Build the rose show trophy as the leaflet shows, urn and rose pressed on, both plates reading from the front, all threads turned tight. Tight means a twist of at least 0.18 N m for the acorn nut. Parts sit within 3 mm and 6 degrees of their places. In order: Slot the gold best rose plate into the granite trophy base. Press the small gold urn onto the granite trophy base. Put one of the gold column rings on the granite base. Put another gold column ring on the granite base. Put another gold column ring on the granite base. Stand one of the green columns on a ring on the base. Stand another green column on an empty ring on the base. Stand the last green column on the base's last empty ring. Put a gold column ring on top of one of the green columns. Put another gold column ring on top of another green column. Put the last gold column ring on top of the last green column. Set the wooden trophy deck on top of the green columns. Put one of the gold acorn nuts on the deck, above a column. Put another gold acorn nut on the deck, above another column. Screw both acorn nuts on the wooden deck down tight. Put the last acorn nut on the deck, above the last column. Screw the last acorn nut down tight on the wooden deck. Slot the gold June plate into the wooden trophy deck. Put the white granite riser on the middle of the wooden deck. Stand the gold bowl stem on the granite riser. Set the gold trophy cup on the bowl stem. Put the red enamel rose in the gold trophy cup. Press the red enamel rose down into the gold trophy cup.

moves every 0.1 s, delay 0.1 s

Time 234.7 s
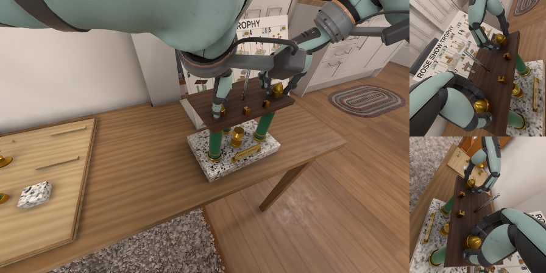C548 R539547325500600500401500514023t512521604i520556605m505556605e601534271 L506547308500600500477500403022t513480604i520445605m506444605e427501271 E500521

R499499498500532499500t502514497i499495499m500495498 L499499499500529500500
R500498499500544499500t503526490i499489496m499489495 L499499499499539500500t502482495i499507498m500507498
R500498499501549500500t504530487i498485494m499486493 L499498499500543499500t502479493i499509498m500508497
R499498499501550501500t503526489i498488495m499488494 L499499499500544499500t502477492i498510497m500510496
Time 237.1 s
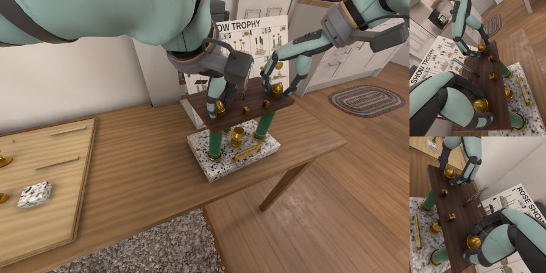C548 R540546324501600500410501543026t512520605i520557605m505558605e607531266 L506547308500600499453499412024t514480605i520442605m505443605e420510274 E500521

R499499499500471501500 L499497499501474500500t499500500
R498499499500490500500i500501500 Li500499500m500499500
hold
R499498498 L499499498500500500500
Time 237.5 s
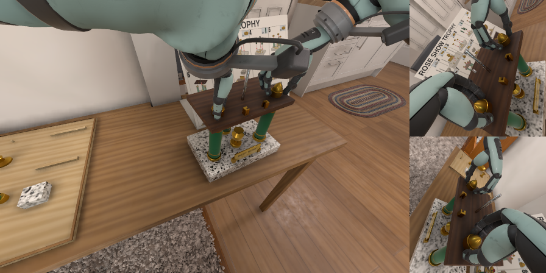C548 R539547325500600500400500508026t513520605i520558605m505558605e601534271 L506547308500600500483500401025t513480605i520442605m505442605e428500270 E500521

hold
hold
R499498499500509500500t500504500i500498500m500497500 L500498499500508500500t500497500i500502500m500503500
R499498499500520500500t500505499i499499500m500498499 L499498499500518500500t500496500i500501500m500502500
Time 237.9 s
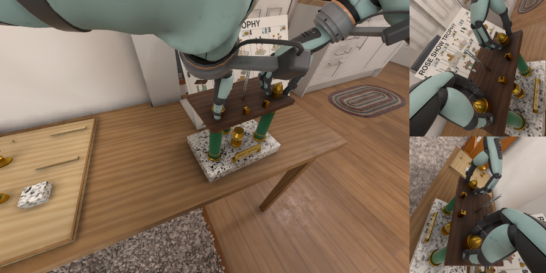C548 R539547324500600500401500510026t513520605i520558605m505558605e601534271 L506547308500600500481500402025t513480605i520442605m505442605e428500270 E500521

R499498499500533500500t501516495i499493498m500493497 L499499499500531500500t501484496i499507499m500507498
R499498499500545500500t500501500i500496500m500499500 L499499499500542500500t499500500i500503500m500501500
R499498498500549500500t501510498i499495499m500495499 L498498499500546500500t500488497i499505499m500506498
R498498498500550500500t504521493i498490497m500491497 L498499500500546500500t501477491i499509497m499512495
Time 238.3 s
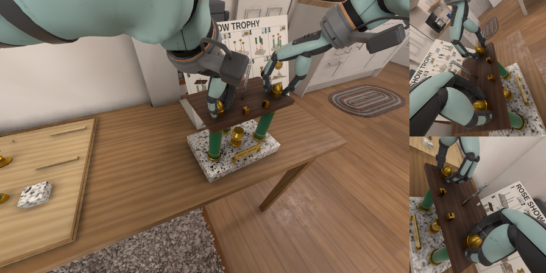C548 R540547325501600499422501562020t511523604i520556605m505555605e607531266 L506547307499600500435499424019t514477604i520446605m505444605e420511274 E500521

R499498499500551500500t505529488i498488496m499487494 L499499500500547499500t501473489i498511496m499514494
R499498499501551500500t505525490i499490496m499490495 L499499500499547499500t500477491i499509497m500511495
R498498499501551500500t505522492i499490497m499490496 L499498501499547500500t499479492m500511496
R499497500501547500500t505519493i499491497m500492497 L500498501500544500500t498481494i499507498m500510497
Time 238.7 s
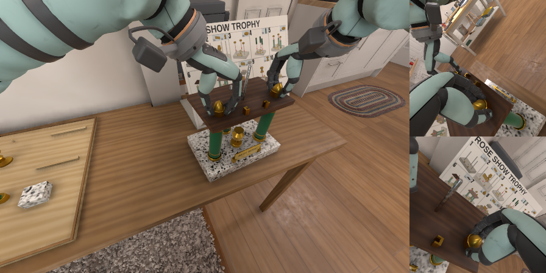C548 R540547324500600499488501599016t510525604i520555605m505554604e606522263 L506547308499600500401499486016t516475604i520447605m505446605e418525280 E500521

R499497500501529499500t506517494i499492498m500493498 L500499500500527499500t497484495i499506498m500508497
Rt505516495i499494498m500495498 L500499500500510499500t496487496i499504499m500506498
Rt505514496i499495499m500495499 Lt495491497i500503499m500505498
Rt505512497i499496499m501496499 Lt494493498i500502500m500504499
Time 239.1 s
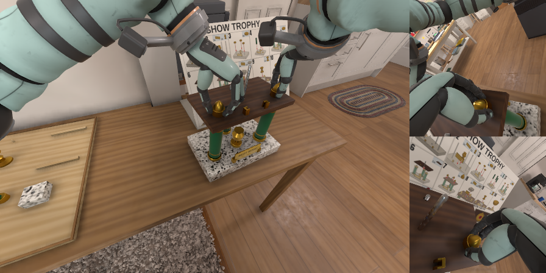C548 R540547324500600500524500597017t511524604i520555605m504553605e600515266 L506547308500600501402500520017t516476604i520446605m505446605e425530283 E500521

R500499499500500500500t504511497m501497499 L499499499t494493498i500501500m500503499
Rt504511497
L500499500t496493498
hold
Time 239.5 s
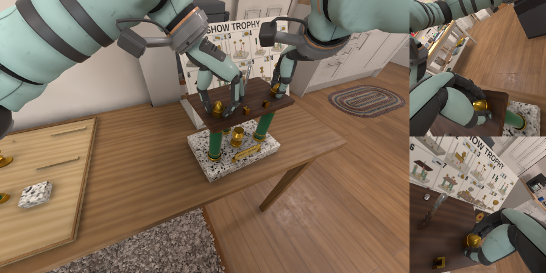C548 R540547324499600500524500597018t513524604i520555605m506554605e600515265 L506547308500600501402500520018t513476604i520446605m505445606e424530283 E500521

Rt503509498i499496499 Lt497494498
R498498500500493500500t501504499i500498499m500499499 L500499500500493501500t499498500i500501500m500502500
R498498501500484499500t500499500i500501500m500501500 L501499501499484501500t500501500i500499500m500499500
R498498501500470499500t500499500 L501499501499471500500t500501500
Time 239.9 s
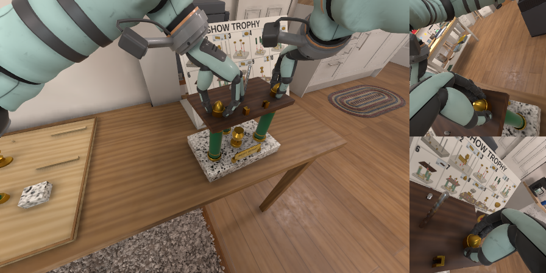C548 R540547324500600500516500599019t512523604i520556605m505554605e601516265 L506547308500600500401499512019t513477605i520446605m506445606e424530282 E500521

R498498500499457500500t500499500i500502500m500502500 L500499500500459500500t500501500i500498500m500497500
R500498499500451501500i500502500m500502500 L499498498501454500500t500501500i500498500m500497500
R501498499500449501500t500500499i500501500 L500497498500453500500i500498500
R501498499500449500500 L500497498500453500500
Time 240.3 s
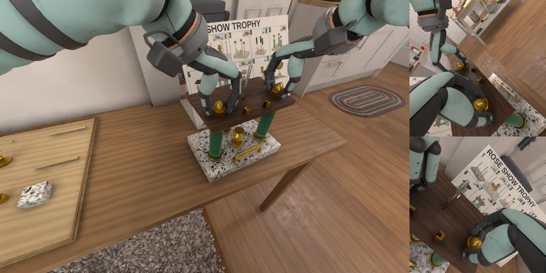C548 R539547324501600499452501588024t513520605i520558605m505556605e607524263 L506547308499600500413499452024t513479605i520443605m506442606e418522278 E500521

R500499500500449500500 L500498499500452500500
R500499499500449501500 L499499499500452499500
R500499499500451501500 L499498499501454500500
R499498499500467500500t499501500 L499497499501469501500
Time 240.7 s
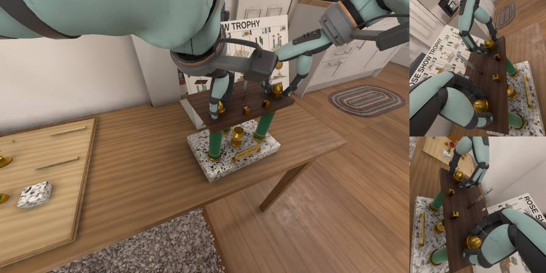C548 R540547324500600500404500529024t513521604i520558605m505557605e605532268 L506547308500600499467499406025t513480605i520442605m506441606e423506272 E500521

R498498499500487500500t500500501m500501500 L500497499501488500500
L499498498500497500500
Ri500501500m500501500
hold
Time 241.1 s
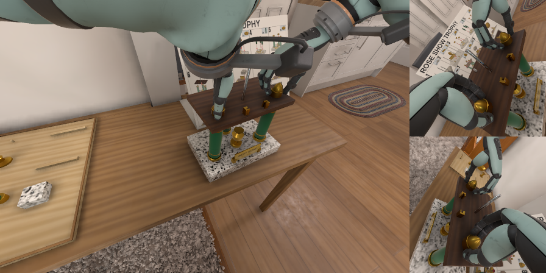C548 R539547325500600500400500508025t513520605i520558605m506558605e601534272 L506547308500600500487500401026t513480605i520442605m506441606e429499270 E500521

R500499498500501500500t500503500i500500501m500499500 L500499499500501500500t499497500i500502500m500503499
R500499498500508500500t500504500i500496501m500496500 L500499499500507500500t500496499
R500498498500516499500i500496500 L499499499500515500500t501486497i499506499m500507498
R499498499500529499500t501506498i499498499m500498499 L499499498500528500500t502476492i498511497m499511496
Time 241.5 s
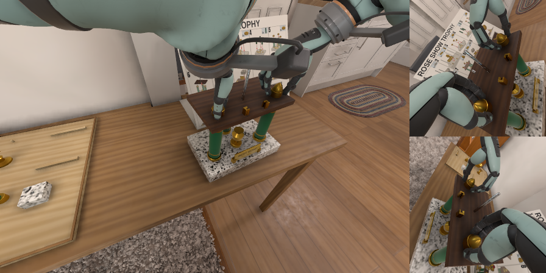C548 R540547324500600500401500517022t512522605i520557606m506556605e602534271 L506547308500600500479499402022t513478605i520444605m506444605e428500270 E500521

R499499499500543500500t502513496i499496498m500496498 L499499499500541500500t502472489i498512496m499512495
R499498499500549500500t502515495i499496498m500495497 L499499500500547499500t501476491i499509497m499510496
R499498499500550500500t503518494i499493498m499494497 L499498500500549499500t501478492i499509497m500510496
R498498499501550501500t504523491i499490497m499491496 L498498501500549499500t500480493i499508498m500509497
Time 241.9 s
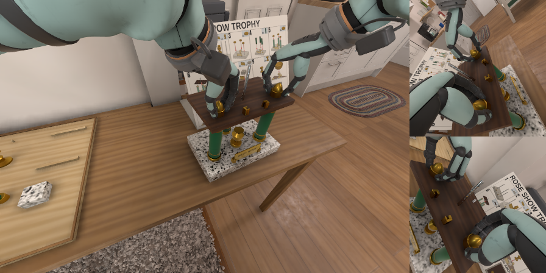C548 R540547325501600499432502573018t512524604i520556605m506555604e608529265 L506547307499600500426499433016t514475604i520447605m505446604e419513275 E500521

R498497499501550501500t504524491i499490497 L499499501500548499500t499483494i499506498m500508497
R498497499501550500500t505525491i499489497m500490497 L500499500500548500500t498485495i499505498m500506498
R498497500501549499500 L500499500500547500500t497488496i499503499m500504498
R499497500501533499500t505523492i498490498m500491497 L500499500499533499500t497489497m500504499
